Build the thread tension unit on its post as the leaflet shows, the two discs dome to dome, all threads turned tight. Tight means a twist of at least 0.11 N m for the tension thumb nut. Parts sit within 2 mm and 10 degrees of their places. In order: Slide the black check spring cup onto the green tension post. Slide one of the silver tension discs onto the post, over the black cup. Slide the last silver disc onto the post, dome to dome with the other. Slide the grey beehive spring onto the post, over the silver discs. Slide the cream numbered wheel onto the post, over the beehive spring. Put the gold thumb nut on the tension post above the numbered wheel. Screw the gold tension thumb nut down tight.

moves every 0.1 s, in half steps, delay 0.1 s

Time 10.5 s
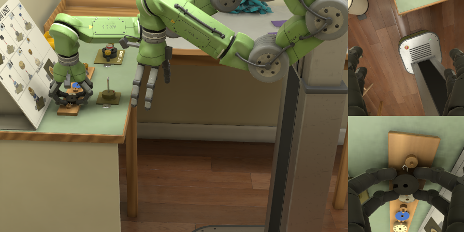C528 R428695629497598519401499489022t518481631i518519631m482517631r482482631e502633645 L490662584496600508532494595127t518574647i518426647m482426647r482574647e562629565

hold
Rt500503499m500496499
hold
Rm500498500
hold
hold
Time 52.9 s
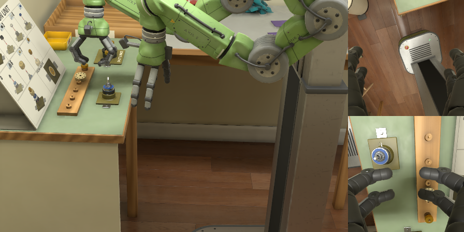C528 R438675655497600493400498504036t518474631i518526631m482526631r482474631e510641662 L489662584496600508532494595127t518574647i518426647m482426647r482574647e562630565

R454560561539488496500
R466556545527492499500
R478540531519494501500
R491520517
hold
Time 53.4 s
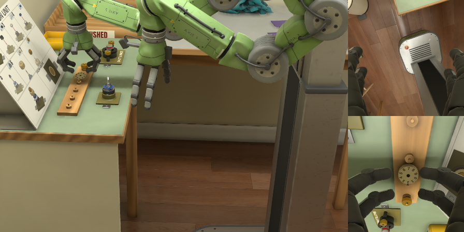C528 R428687669500598520400501496036t518474631i518526631m482526631r482474631e504641661 L489662584496600508532494595127t518574647i518426647m482426647r482574647e562630565

R503500501501500502500
Re502472499
R500500500
hold
hold
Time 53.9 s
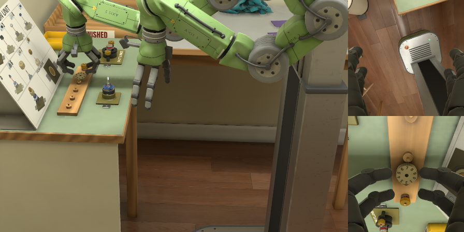C528 R428688669499598521400500495036t518474631i518526631m482526631r482474631e504641661 L490662584496600508532494595127t518574647i518426647m482426647r482574647e562630565

R503508501503496501500
R502518503504492502500
R502524503504490502500
R500522504503492501500
R501522506
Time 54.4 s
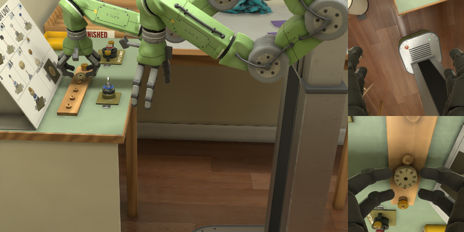C528 R428692670497597523401500489036t518474631i518526631m482526631r482474631e506643661 L490662584496600508532494595127t518574647i518426647m482426647r482574647e562630565

R501518506
R502512503
hold
hold
Rt500504500i500497500m500497500r500503500
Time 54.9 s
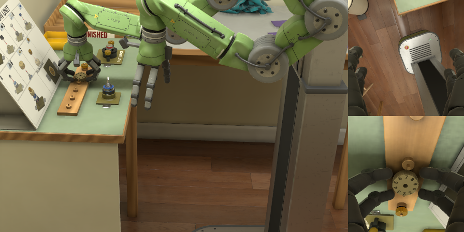C528 R428695671497597523401500489036t518474631i518526631m482526631r482474631e506644661 L490662584496600508532494595127t518574647i518426647m482426647r482574647e562630565

Rt500506500i500492500m500495500r500505500
Ri500495500m500495500r500505500
Ri500495500m500495500r500505500
Rt500502500i500495500m500495500r500505500
Rm500495500r500505500
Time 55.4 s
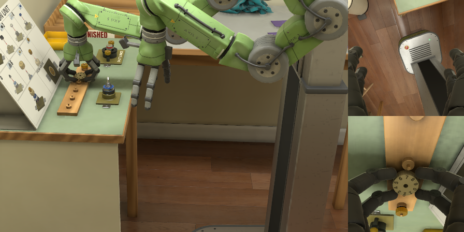C528 R428695670497597523401500489023t518481631i518519631m482519631r482481631e506644661 L490662584496600508532494595127t518574647i518426647m482426647r482574647e562630565

Rt500502500
Rt500499499i500498499m500498499r500502499
Rt500502498i500494497m500495497r500506497
Rt500505497i500490495m500491495r500510495
Rt500506497i500489495m500490495r500512494
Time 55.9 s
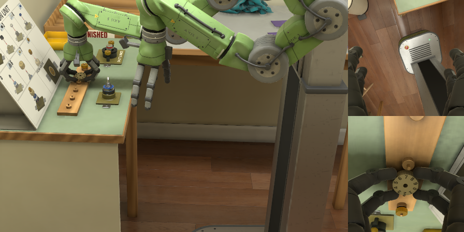C528 R428695670497597523401500489021t519481630i518517631m482517631r482481631e506644661 L490662584496600508532494595127t518574647i518426647m482426647r482574647e562630565

hold
hold
R502486496
R501472495
R501460495500498500500
R504454495497496499500
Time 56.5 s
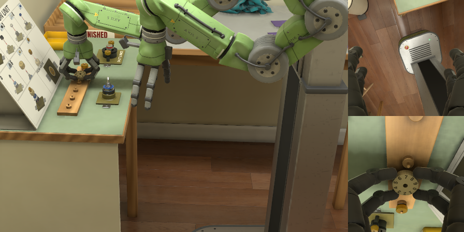C528 R428690670497597523401500489020t519481630i518517631m482517631r482481631e506643661 L490662584496600508532494595127t518574647i518426647m482426647r482574647e562630565

R506436494494492497500
R512424489491488496500
R532438468488486495500
R554462446485484495500
R567484432485482495500
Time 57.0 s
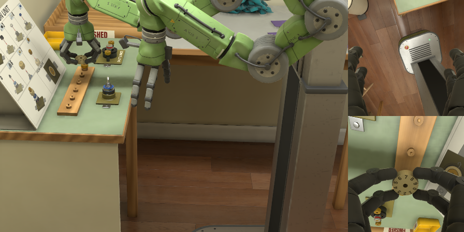C528 R432676665497599516402501480020t519481630i518517631m482517631r482481631e508639661 L489662584496600508532494595127t518574647i518426647m482426647r482574647e562630565

R569494426486484496500
R570498428486484496500
R567500432486484496500
R553504444488488495500
R541508458491492496500
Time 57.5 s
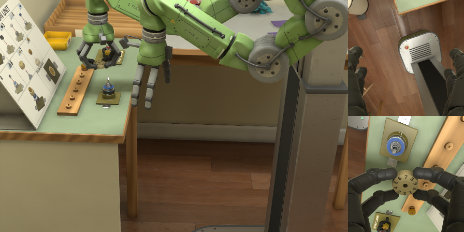C528 R451675645499600503407500464020t519481630i518517631m482517631r482481631e522641658 L490662584496600508532494595127t518574647i518426647m482426647r482574647e562630565

R525514474
R512518489499498498500
R505512497499498498500
hold
Rr500513493
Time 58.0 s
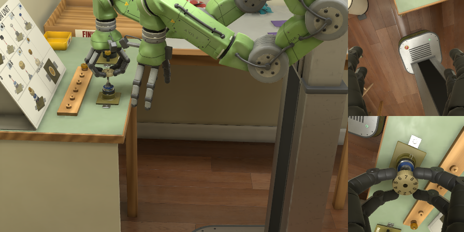C528 R454678642500600500407500462020t519481630i518517631m482517631r482481631e524643658 L489662584496600508532494595127t518574647i518426647m482426647r482574647e561630565

hold
R502500499
R500504500503500501500
R500508500504500502500
R502508499
R502506499e501500502
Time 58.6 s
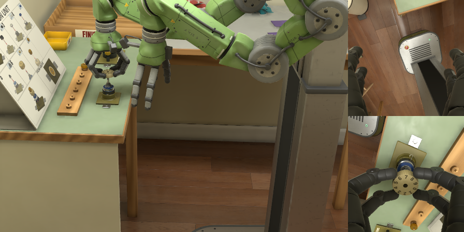C528 R454680642499600502407500462020t519481630i518517631m482517631r482481631e524644658 L490662584496600508532494595127t518574647i518426647m482426647r482574647e562630565

Re500494500
R502500499
R500500500
R499500503
R502500503
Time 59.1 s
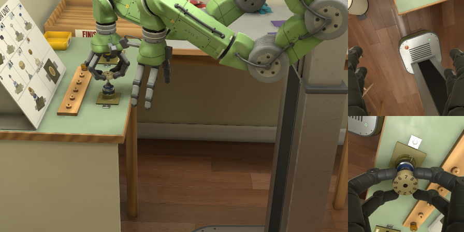C528 R454680642499600502407500462020t519481630i518517631m482517631r482481631e524644658 L490662584496600508532494595127t518574647i518426647m482426647r482574647e562630565

R505500501
R504506500
R502512499
R503510498
R503504498
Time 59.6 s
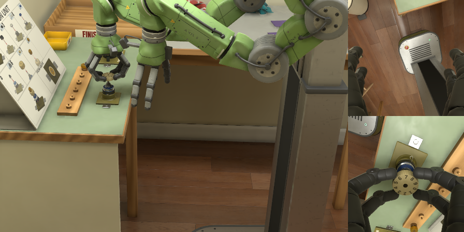C528 R454682642499600502407500462020t519481630i518517631m482517631r482481631e525645658 L490662584496600508532494595127t518574647i518426647m482426647r482574647e562630565

R503502501
R500502504t500505498i500489494
R500502500
R501500497
R500498500
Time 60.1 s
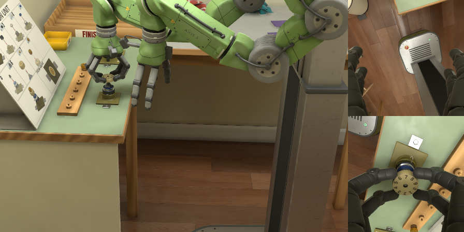C528 R454683642499600502407500462020t519481630i518517631m482517631r482481631e525645658 L490662584496600508532494595127t518574647i518426647m482426647r482574647e562630565

R499498503
R501500502
R503502501
hold
hold
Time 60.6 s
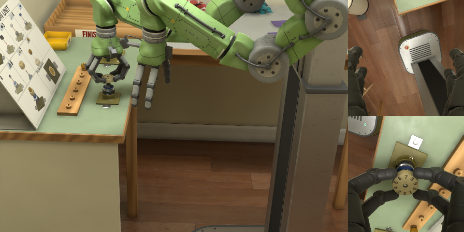C528 R454683642499600502407500462020t519481630i518517631m482517631r482481631e525646658 L490662584496600508532494595127t518574647i518426647m482426647r482574647e562630565

R502500499
hold
hold
R503502501
R503508501t500503499i500492496m500493497r500510495
Rt500501499i500497498m500497499r500504498
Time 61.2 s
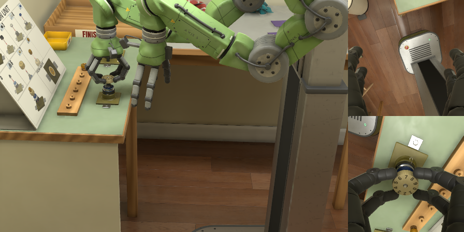C528 R454684642499600502407500462020t519481630i518517631m482517631r482481631e525646658 L490662584496600508532494595127t518574647i518426647m482426647r482574647e562630565

Rt500499500i500501500m500501500r500499500
Rt500498500
Rt500498500i500502500m500503500r500498500
Rt500497500i500503500m500503500r500497500
Rt500494500i500507500m500507500r500494500
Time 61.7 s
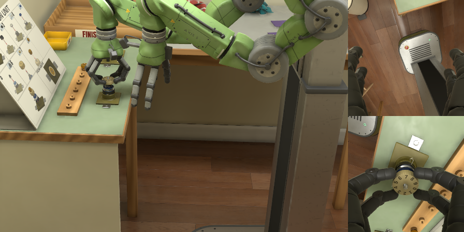C528 R454684642499600502407500462024t519479630i518519631m482519631r482480631e525646658 L490662584496600508532494595127t518574647i518426647m482426647r482574647e562630565

Rt500495500i500507500
Rm500505500
Rr500498499
hold
hold
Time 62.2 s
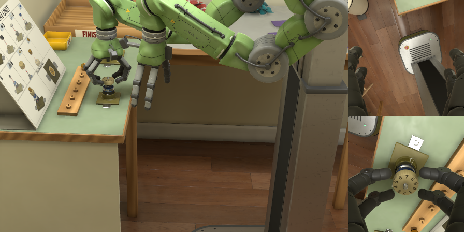C528 R454684642499600502407500462037t519474630i518526631m482526631r482474630e525646658 L490662584496600508532494595127t518574647i518426647m482426647r482574647e562630565

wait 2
R502482499
R501462502500498500500t500504500i500497500m500497500r500503500
R497450511500488500500t500506500i500495500m500495500r500505500
R491448521500476500500i500495500m500495500
R484464537502456499500t500499500i500499500m500499500r500501500
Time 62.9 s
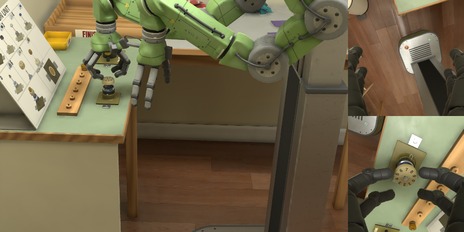C528 R453677643499600502410500457029t519478630i518523631m482523631r482477630e524640658 L490662584496600508532494595127t518574647i518426647m482426647r482574647e562630565

R478484550501442497500t500500499i500497498m500496498r500503498
R474498556499434498500t500499500i500498500m500498500r500502500
R472500555500432500500i500498500m500498500r500502500
R472498555500432500500t500503499i500494498m500495498r500505499
R474498556500434500500t500501500i500499500m500499500r500501500
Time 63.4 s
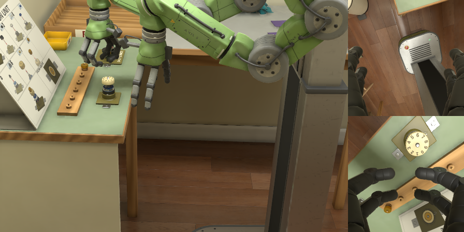C528 R446674656499600501445501416026t519478630i518520630m482520630r482480630e519635662 L489662584496600508532494595127t518574647i518426647m482426647r482574647e562630565

R476498555500434500500t500503500i500496499m500496499r500504499
R473498554500432500500t500500501i500503501m500503501r500498501
R473502554500432500500
R473510554500432500500i500503501m500503501
R472522560500432500500
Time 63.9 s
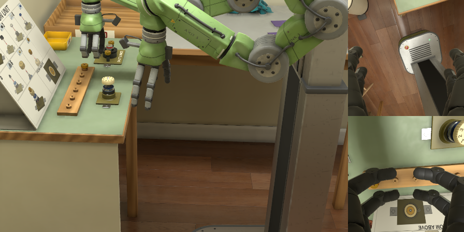C528 R439674671500600500504500400023t519480631i518519630m482519630r482481630e512631667 L490662584496600508532494595127t518574647i518426647m482426647r482574647e562630565

R469534566501434502500
R470544568501436502500
R471544562501440502500
R477536548501452502500
R485524534501468502500
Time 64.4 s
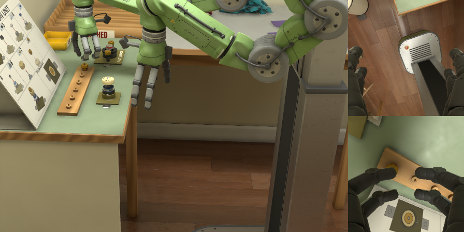C528 R430684687501600500558500418024t519480631i518520630m482520630r482480630e505629674 L490662584496600508532494595127t518574647i518426647m482426647r482574647e562630565

R496512516501484502500
hold
hold
hold
hold
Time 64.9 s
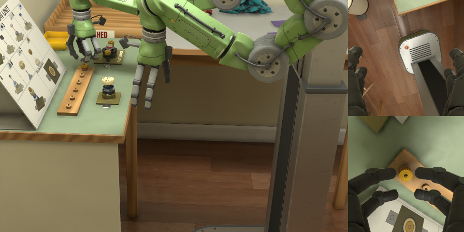C528 R429687690500600500566500425024t519480631i518520630m482520630r482480630e504629675 L490662584496600508532494595127t518574647i518426647m482426647r482574647e562630565

hold
hold
R501498497
hold
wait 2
R501508502
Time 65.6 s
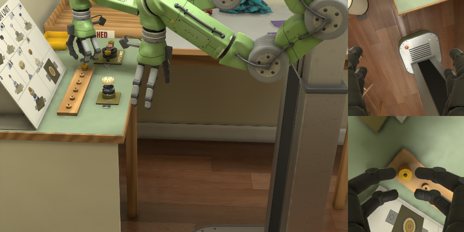C528 R428687690500600500566500425024t519480631i518520630m482520630r482480630e504629675 L490662584496600508532494595127t518574647i518426647m482426647r482574647e562630565

R501520502
R501524502500498500500
R501522502
R501520502500500500500
R503518501
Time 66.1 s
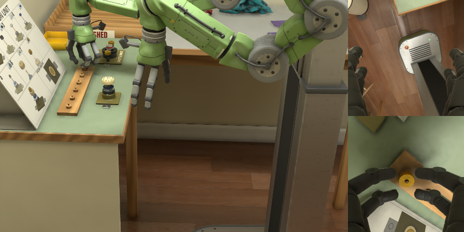C528 R428693691500600500566500425024t519480631i518520630m482520630r482480630e504631675 L490662584496600508532494595127t518574647i518426647m482426647r482574647e562630565

R502510499
hold
hold
Rt500504500i500498500m500497500r500502500
Rt500506500i500495500m500495500r500505500
hold
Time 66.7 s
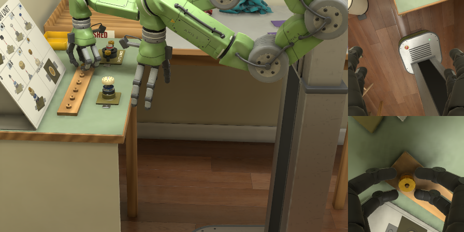C528 R428694691500600500566500425019t519483631i518518630m482518630r482482630e504632675 L490662584496600508532494595127t518574647i518426647m482426647r482574647e562630565

Rt500504500i500495500m500495500r500505500
Ri500495500m500495500r500505500
Rt500502500i500495500m500495500r500505500
Rt500503500i500495500m500495500r500505500
Rt500503500i500495500m500495500r500505500
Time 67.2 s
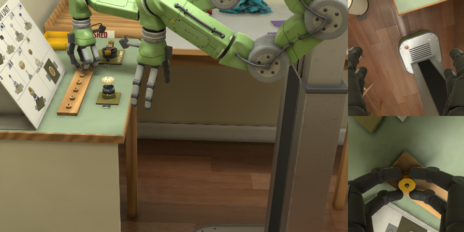C528 R428694691500600500566500425007t519488631i518511630m482511631r482489630e504632675 L490662584496600508532494595127t518574647i518426647m482426647r482574647e562630565

Rt500504500i500495500m500495500r500505500
Rt500504500i500495500m500495500r500505500
Rt500504500i500496500m500496500r500504500
Rt500504500
Rt500503498i500495497m500494497r500505497
Rt500509493i500486490m500485490r500515490
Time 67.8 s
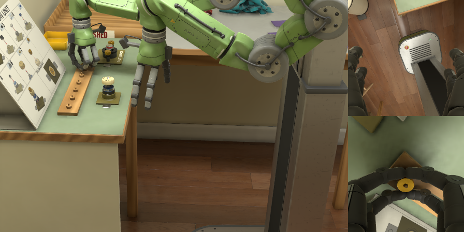C528 R428694691500600500566500425000t519493631i518506631m482506632r482493631e504632675 L490662584496600508532494595127t518574647i518426647m482426647r482574647e562630565

Rt500514489i500478483m500477482r500522483
Rt500515489i500477482m500476481r500524482
Rm500477482
Ri500478484r500523483
hold
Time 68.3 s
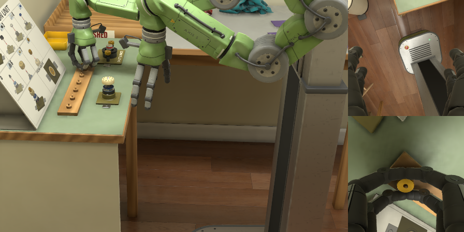C528 R428694691500600500566500425000t519495629i518504629m482505630r482495630e504632675 L490662584496600508532494595127t518574647i518426647m482426647r482574647e562630565

hold
R502484499i500478483
R502468499500498500500
R502454499500488500500
R503448498500476500500
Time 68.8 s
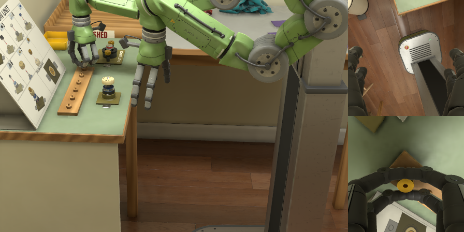C528 R428690691500600500567500426000t519495630i518504630m482505630r482495630e504630675 L490662584496600508532494595127t518574647i518426647m482426647r482574647e562630565

R506436494500456500500
R511432482500442500500
R524448454499436498500
R540470424499434498500
R551488407500436500500t499514489i500478482
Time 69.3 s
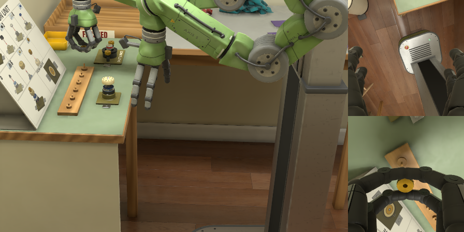C528 R433676682500600500595500469000t519495630i518503630m482505630r482495630e508625671 L490662584496600508532494595127t518574647i518426647m482426647r482574647e562630565

R554496400500438500500i500479483
R553500399499438498500t499513490m500478483
R552500401499440498500t500513490i500480484r500522484
R552500401499440498500m500479484
R550500405499442498500t500512491i500481485r500520484
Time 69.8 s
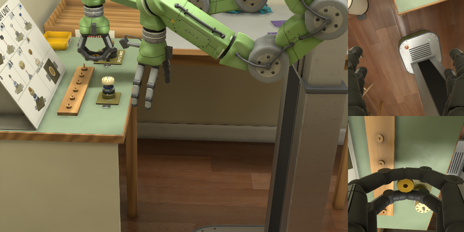C528 R445675659500600500598500519000t518495630i518503630m482504631r482496631e522627662 L490662584496600508532494595127t518574647i518426647m482426647r482574647e562630565

R542502421499450498500i500482486m500480485r500519485
R533504437497460499500m500481485
R522512462497476499500m500480485
R511518482i500481485m500480484r500520484
R504512495500498500500i500482486m500481485r500519485
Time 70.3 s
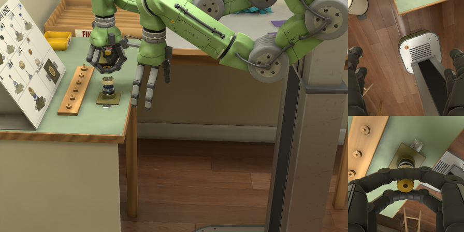C528 R454677642501600500585500552000t518495630i518503630m482504631r482496631e528628659 L490662584496600508532494595127t518574647i518426647m482426647r482574647e562630565

hold
Ri500481485m500480484r500520484
Ri500482486m500481485r500519485
Rm500480485
Ri500481486r500520485
R501504502i500482486m500481485r500519485
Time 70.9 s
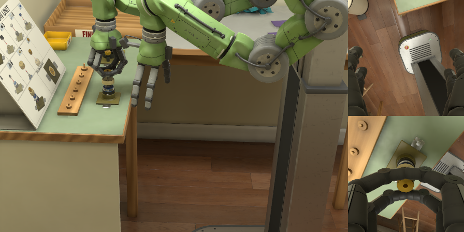C528 R454678642500600500585500553000t518495630i518503630m482504631r482496631e528628659 L490662584496600508532494595127t518574647i518426647m482426647r482574647e562630565

R501508502
R501510502
R502508499t500511492i500482487m500481486r500519486
R502506499
R503504501t500512492
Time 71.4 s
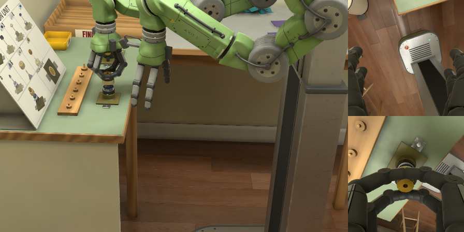C528 R454680642501600500585499553000t518495630i518503630m482504631r482496631e528629659 L490662584496600508532494595127t518574647i518426647m482426647r482574647e562630565

Rt500511493i500484488m500482487r500518487
Rt500508494i500487491m500486490r500514490
Rt500506496i500491494m500490493r500510493
Rt500507495i500490493m500488492r500512492
Rt500509494i500487491m500486490r500514490
R503502501500524500500i500486490m500485489r500515489
R503502501500568500500e500506500
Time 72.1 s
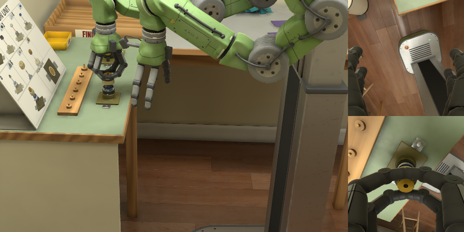C528 R454681642500600500588500547000t518495630i518503631m482504631r482496631e528630659 L490662584496600508532494595127t518574647i518426647m482426647r482574647e561630565

R503500501500600500500i500487491m500486490r500514490
R503500501500610500500i500486490m500485489
R501500502500612500500r500515489
R503500501500612500500t500510493i500485489m500484488r500516488
R503500501500612500500t500511492i500484488m500483487
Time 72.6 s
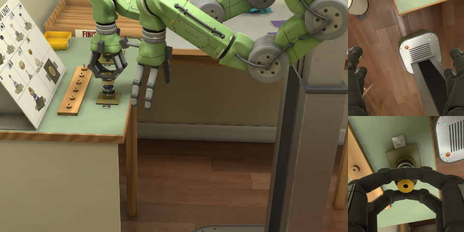C528 R454681642500600500589500454000t518495631i518504631m482504631r482496631e528634659 L490662584496600508532494595127t518574647i518426647m482426647r482574647e562630565

R503500501500610500500i500483488r500517487
R503500501500612500500
R503500501500612500500
R503500501500612500500
R503500501500612500500
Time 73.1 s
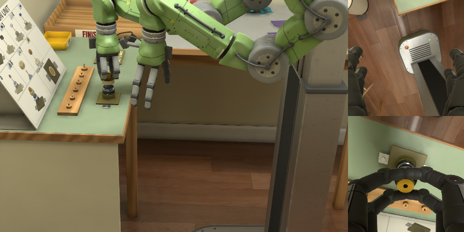C528 R454681642500600500498500400000t518495631i518504631m482504631r482496631e527639658 L490662584496600508532494595127t518574647i518426647m482426647r482574647e562630565

R503500501500610500500
R503500501500612500500e497510499
R503500501500612500500e500502500
R503500501500612500500e500498500
R503500501498612501500
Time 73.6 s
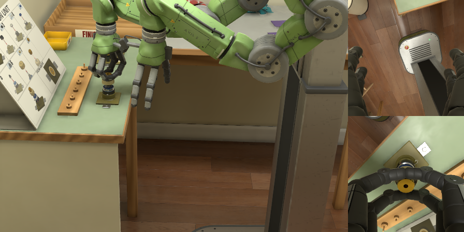C528 R454681642500600500420500440000t518495631i518505631m482504631r482496631e526641658 L490662584496600508532494595127t518574647i518426647m482426647r482574647e562630565

R502500499498612501500i500482487e497504499
R502500499500612500500e500496500 Le500502500
R502500499500610500500m500482487r500518487
R502500499500612500500t500509493i500485489m500485489r500515489
R502500499500612500500t500499498i500498495m500498495r500502495
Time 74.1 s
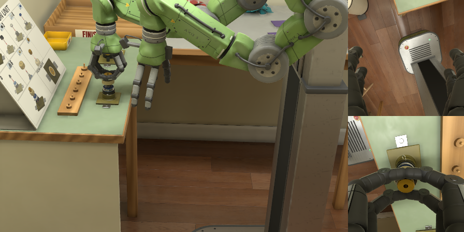C528 R454681642500600500407500536000t518495631i518504631m482504631r482496631e525643658 L490662584496600508532494595127t518574647i518426647m482426647r482574647e562630565

R502498499500588500500t500487501i500513499m500513499r500487499
R502498499500544500500t500483501i500518501m500518500r500481500
Ri500517502
Rt500493500
R501498502t500498499
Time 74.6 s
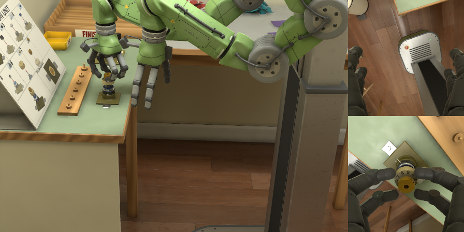C528 R454681642501600500429500570028t518478631i518522631m482522631r482478630e524644658 L490662584496600508532494595127t518574647i518426647m482426647r482574647e562630565

Rt500499500r500499500
hold
R503498501501474502500
R503498501501430502500t500500499
R504500502500398500500
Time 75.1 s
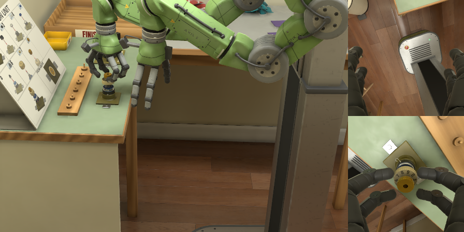C528 R454681642500600500410500543031t518477631i518523631m482523631r482477631e525644658 L490662584496600508532494595127t518574647i518426647m482426647r482574647e562630565

R502500503500388500500
R502498503500386500500
R499498503500386500500
R498500501500384500500
R498500501500384500500
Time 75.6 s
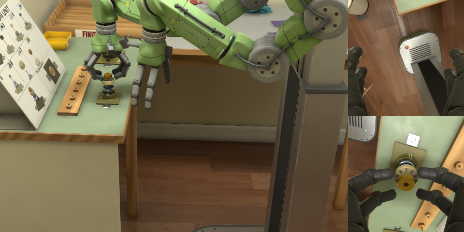C528 R454681643500600500412500453031t518477630i518523631m482523631r482477631e526640658 L490662584496600508532494595127t518574647i518426647m482426647r482574647e562630565

R497498499500386500500
R497498499500386500500
R498498497500386500500
R500500496500386500500
R499498494500386500500
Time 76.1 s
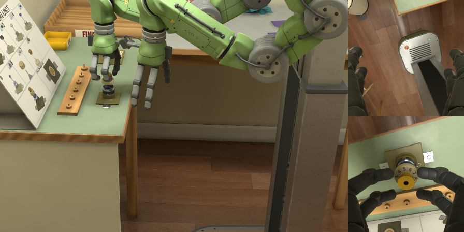C528 R453681642500600500496500400031t518477630i518523631m482523631r482477631e526636658 L490662584496600508532494595127t518574647i518426647m482426647r482574647e562630565

R501498493500384500500
R502498492500384500500
R505500493500384500500
R508498493500386500500
R508498493500386500500
